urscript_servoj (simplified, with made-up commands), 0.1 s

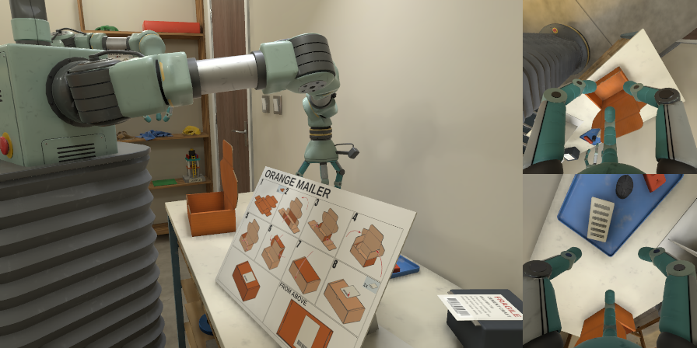R joints 102 43 -121 79 -102 82 30, 572 -345 166, 2 -2 -100, -93 38 -3, 92, tips 0 -54 147, 47 27 147, -47 27 147. L joints 123 44 -111 102 -101 107 67, 477 245 360, 0 -1 -100, 67 74 0, 46, tips 0 31 146, 27 -15 146, -27 -16 147. Torso joints 445. Base. Camera -291 -837 451, 75 62 -23, 63 -78 -2
right: servoj([1.7818, 0.7579, -2.1123, 1.3796, -1.7794, 1.4331, 0.5260])
right: rq_move(90)
right: set_thumb([0.000, -0.054, 0.147])
right: set_index([0.047, 0.027, 0.147])
right: set_middle([-0.047, 0.027, 0.147])
left: servoj([2.1510, 0.7764, -1.9404, 1.7836, -1.7562, 1.8589, 1.1726])
left: rq_move(172)
left: set_thumb([0.000, 0.031, 0.146])
left: set_index([0.027, -0.015, 0.146])
left: set_middle([-0.027, -0.016, 0.147])
set_torso([0.445])
set_base([0.000, 0.000, 0.0000])

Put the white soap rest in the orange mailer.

right: servoj([1.6796, 0.7361, -2.1125, 1.2200, -1.7529, 1.3647, 0.2639])
right: set_middle([-0.046, 0.027, 0.147])
left: rq_move(171)
set_base([0.000, 0.000, -0.0002])
